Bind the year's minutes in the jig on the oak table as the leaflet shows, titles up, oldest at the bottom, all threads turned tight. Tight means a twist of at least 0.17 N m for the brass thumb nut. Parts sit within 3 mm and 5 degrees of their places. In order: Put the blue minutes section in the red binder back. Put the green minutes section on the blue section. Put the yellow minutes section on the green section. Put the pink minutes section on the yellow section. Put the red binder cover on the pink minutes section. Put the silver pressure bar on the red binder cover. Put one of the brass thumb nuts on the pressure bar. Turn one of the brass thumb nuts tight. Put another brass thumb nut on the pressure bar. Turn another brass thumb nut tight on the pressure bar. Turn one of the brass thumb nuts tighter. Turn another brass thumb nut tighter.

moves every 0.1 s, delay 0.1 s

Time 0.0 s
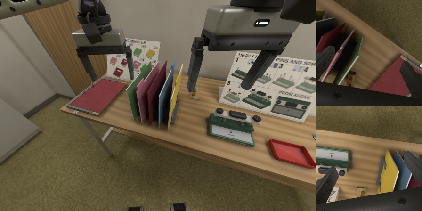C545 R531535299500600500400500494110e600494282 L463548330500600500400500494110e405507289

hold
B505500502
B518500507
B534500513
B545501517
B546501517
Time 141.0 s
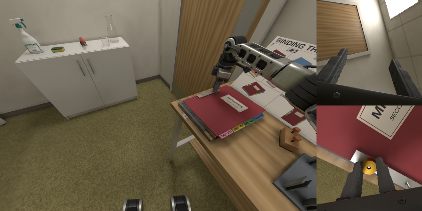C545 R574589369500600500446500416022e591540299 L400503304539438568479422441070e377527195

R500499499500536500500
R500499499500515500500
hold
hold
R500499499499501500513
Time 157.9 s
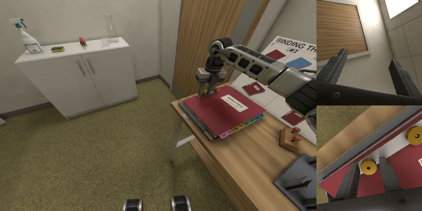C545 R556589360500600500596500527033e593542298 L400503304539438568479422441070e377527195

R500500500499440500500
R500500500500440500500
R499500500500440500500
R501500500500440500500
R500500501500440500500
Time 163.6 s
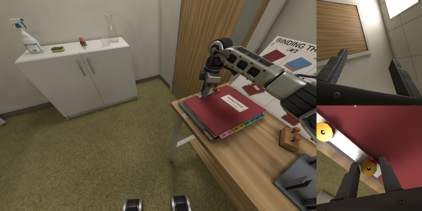C545 R556589360500600500508500400033e592545298 L400503304539438568479422441070e377527195

R500500500500440500500
R500500500500440500500
R500499500500440500500
R500500500500440500500
R500500500500440500500
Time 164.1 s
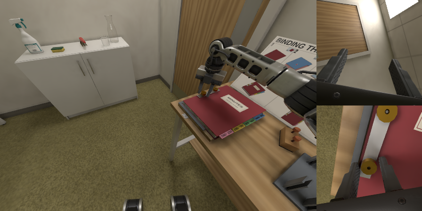C545 R556589360500600500593500462033e592543298 L400503304539438568479422441070e377527195

R500500500500440500500
R500500500500440500500
R500500500500440500500
R500500500499440500500
R500500500499440500500
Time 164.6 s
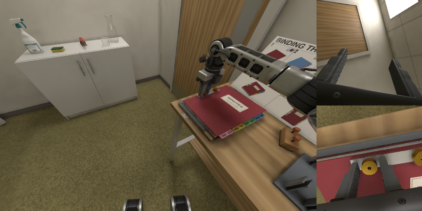C545 R556589360500600500575500566033e593541298 L400503304539438568479422441070e377527195

R500500500500439501500
R500500500500439501500
R500500500500440500500
R500500500500440500500
R500500500500440500500
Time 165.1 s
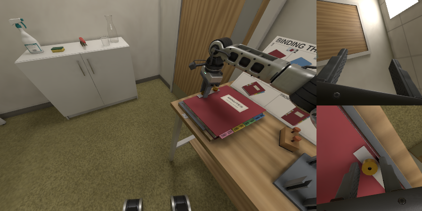C545 R556589360500600500474500597033e593539298 L400503304539438568479422441070e377527195

R501500500500440500500
R500500500500440500500
R500500500500440500500
R500500500500440500500
R500500500499440500500
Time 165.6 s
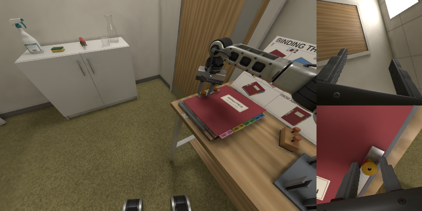C545 R556589360500600500402500521033e594538298 L400503304539438568479422441070e377527195

R500500500499444500500
R500500500500464500500
R500500500500487500467
R500500500500498500500
hold
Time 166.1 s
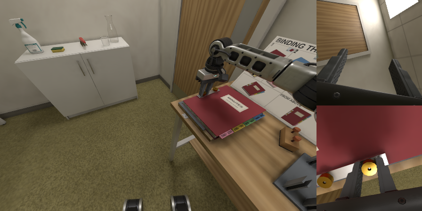C545 R556589360500600500406500467024e593537298 L400503304539438568479422441070e377527195

hold
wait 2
R500500500500525500500
R500500500500550500500
R500500500500559500500
R500500500500560500500
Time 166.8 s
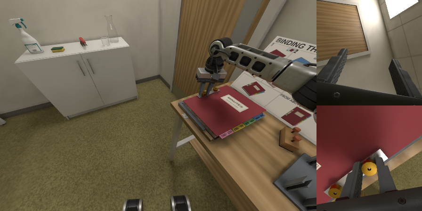C545 R556589360500600500403500523024e593538298 L400503304539438568479422441070e377527195

R500500500500560500500
R500500500500560500500
R501500500500560499500
R501500500500561499500
R501500500500561499500
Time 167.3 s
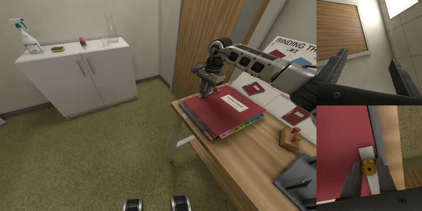C545 R556589360500600500477500597024e593539298 L400503304539438568479422441070e377527195

R501500500500560500500
R501500499500560500500
R501500499500560500500
R501500499500560499500
R501500499500560499500
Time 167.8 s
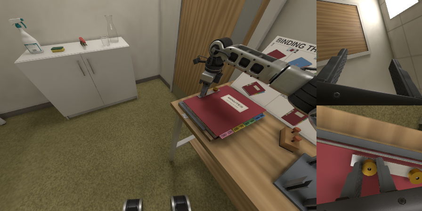C545 R556589360500600500577500564024e593541298 L400503304539438568479422441070e377527195

R501500499500560500500
R500500499500561500500
R500500499499561500500
R500500498499560500500
R500500499500560500500
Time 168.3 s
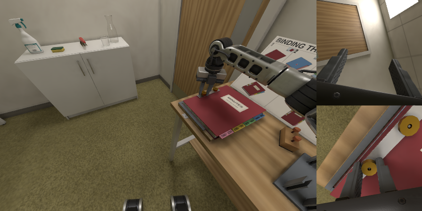C545 R556589360500600500591500459024e592543298 L400503304539438568479422441070e377527195

R500500499500560500500
R500500499500560500500
R500500499499560500500
R499500499499560500500
R499500499500560500500
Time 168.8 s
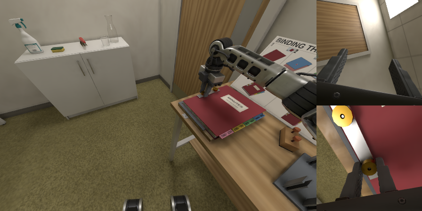C545 R556589360500600500505500400024e592545298 L400503304539438568479422441070e377527195

R499500499500560500500
R499500499500556500500
R500500500500536500500
R500500500500513500510
R500500500500502500500
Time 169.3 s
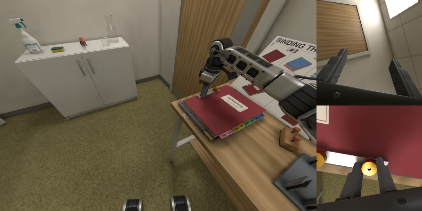C545 R556589360500600500434500425034e591547298 L400503304539438568479422441070e377527195

R499500500500496500500
R499500500500475500500
R500499500500453500500
R501499500500442500500
R500500500500440500500
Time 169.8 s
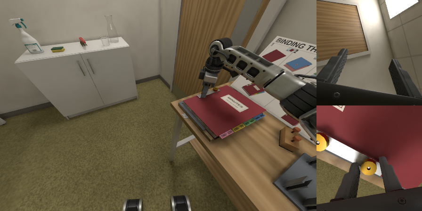C545 R556589360500600500485500401034e592545298 L400503304539438568479422441070e377527195

R500500500499440500500
R500500500500440500500
R500500500500440501500
R501500500500440500500
R500500500500440500500
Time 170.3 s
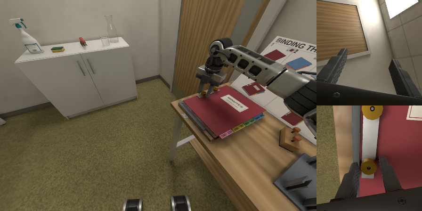C545 R556589360500600500582500443034e592543298 L400503304539438568479422441070e377527195

R499500500500440500500
R500500500500440500500
R500500500500440500500
R500500500500440500500
R500500500500440500500
